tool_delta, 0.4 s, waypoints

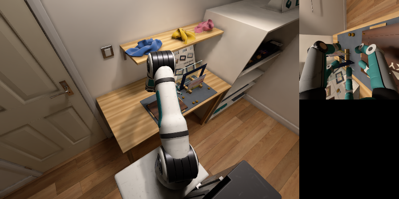R 214 769 704, 83 53 20, -53 61 59, 64, tips 0 -47 147, 35 -11 147, 21 29 147, -21 29 147, -35 -11 147. Base. Head -32 50. Camera 911, 0 77 64, 100 0 0

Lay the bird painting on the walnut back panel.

R459509580501463542474t500518500i488504500m493491500r507491500l512504500 B500500500 E501500
